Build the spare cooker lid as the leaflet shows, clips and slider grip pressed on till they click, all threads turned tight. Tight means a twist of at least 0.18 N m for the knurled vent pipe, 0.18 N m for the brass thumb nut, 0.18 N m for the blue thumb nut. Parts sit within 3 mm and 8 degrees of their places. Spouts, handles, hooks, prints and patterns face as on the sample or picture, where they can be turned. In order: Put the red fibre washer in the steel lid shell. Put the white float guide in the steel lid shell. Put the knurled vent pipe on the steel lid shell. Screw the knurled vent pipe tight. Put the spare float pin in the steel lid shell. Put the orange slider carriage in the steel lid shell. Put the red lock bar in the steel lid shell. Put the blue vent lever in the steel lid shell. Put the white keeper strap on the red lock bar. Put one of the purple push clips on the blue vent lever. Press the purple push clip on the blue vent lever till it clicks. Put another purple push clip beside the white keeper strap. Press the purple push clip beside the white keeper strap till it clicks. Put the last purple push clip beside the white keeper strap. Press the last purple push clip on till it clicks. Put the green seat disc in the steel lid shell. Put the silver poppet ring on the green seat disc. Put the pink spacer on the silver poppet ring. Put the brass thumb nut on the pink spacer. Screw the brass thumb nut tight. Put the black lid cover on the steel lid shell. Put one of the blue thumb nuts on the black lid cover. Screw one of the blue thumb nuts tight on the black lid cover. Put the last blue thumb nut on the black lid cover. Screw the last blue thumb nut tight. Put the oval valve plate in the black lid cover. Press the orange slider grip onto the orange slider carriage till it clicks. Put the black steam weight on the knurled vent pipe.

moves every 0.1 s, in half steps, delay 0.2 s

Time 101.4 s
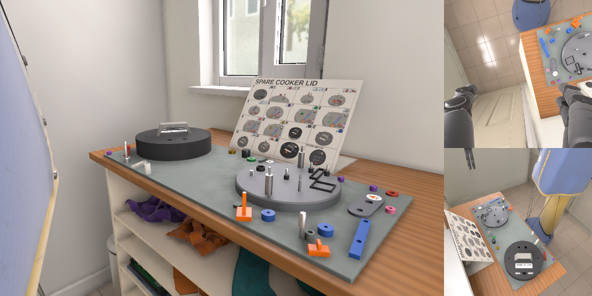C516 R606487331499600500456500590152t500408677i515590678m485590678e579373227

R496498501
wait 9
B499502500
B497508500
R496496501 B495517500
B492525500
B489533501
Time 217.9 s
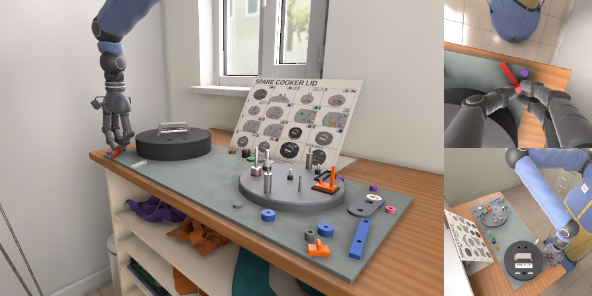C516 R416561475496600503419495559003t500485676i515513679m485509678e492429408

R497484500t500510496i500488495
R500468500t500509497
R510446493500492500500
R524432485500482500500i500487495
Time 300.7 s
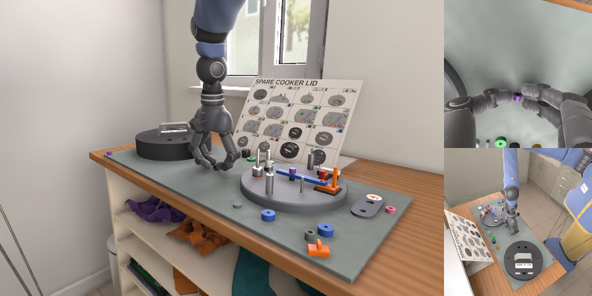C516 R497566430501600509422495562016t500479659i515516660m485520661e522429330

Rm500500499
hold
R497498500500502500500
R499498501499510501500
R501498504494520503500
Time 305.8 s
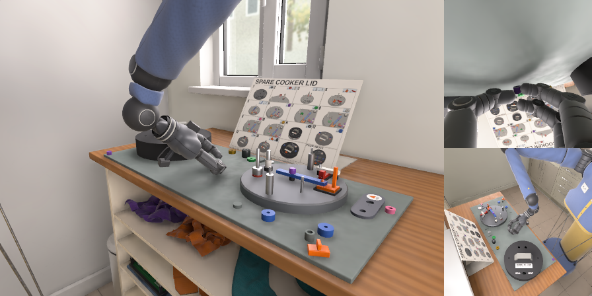C516 R499563431562558552455472585005t500484659i515513661m485509659e525446331

hold
hold
R493496504
hold
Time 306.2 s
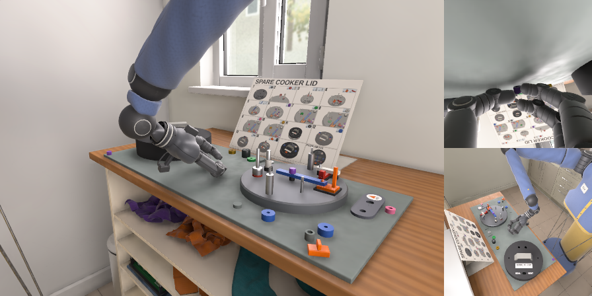C516 R499563431564555554454472584005t500484659i515513661m485509659e525449328

R494496503
R494498503
R494500503
hold
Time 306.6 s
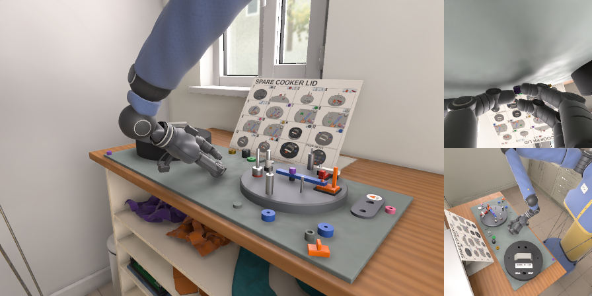C516 R499564431564555554454472584005t500484659i515513661m485509659e525448329

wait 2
R493496501
Rt500502499i500495497
Rt500501500i500498499
Rt500499500i500501500
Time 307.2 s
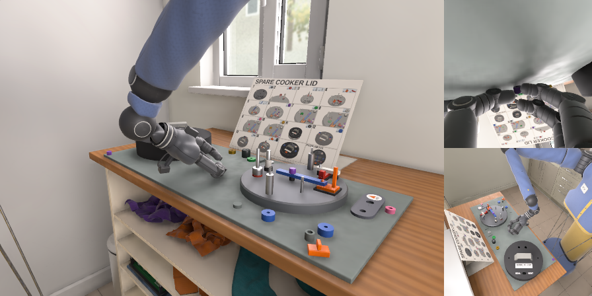C516 R499564431564555554454472584005t500484659i515513661m485509659e525446330

Rt500498500i500502500m500502500
Rt500497500i500504500m500504500
Rt500492500i500509500m500511501
Rt500494500m500511501
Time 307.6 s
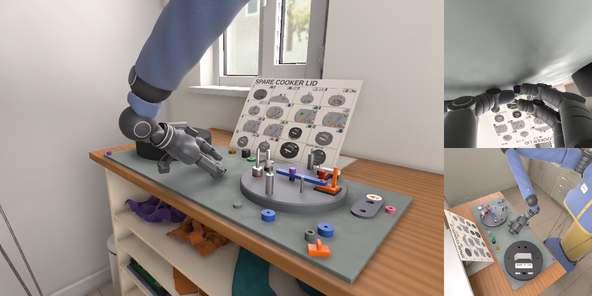C516 R499564431564555554454472584006t500483659i515514661m485509659e525446330

Rt500496500i500505500
Ri500502499
Ri500500499
hold
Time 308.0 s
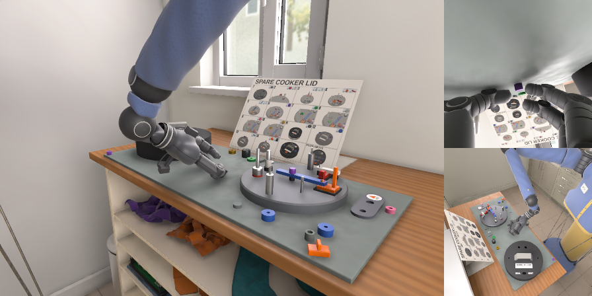C516 R499564431564555554454472584022t500477659i515522661m485520660e525446330

R491494505499500501500e503516486
R493490504496500504500e507542466
R496488504490502512500e503526486
R497486503484504524500e498464513
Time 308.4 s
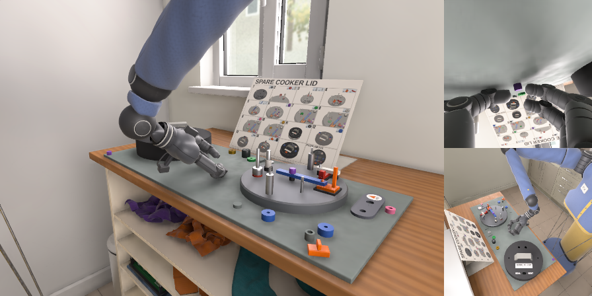C516 R499564431563556553454472584023t500476659i515522660m485521660e525448329

R497484506478506529500e493430513
R498486504472506537500e493432496
R498488504468508544500
R501490504465508547500
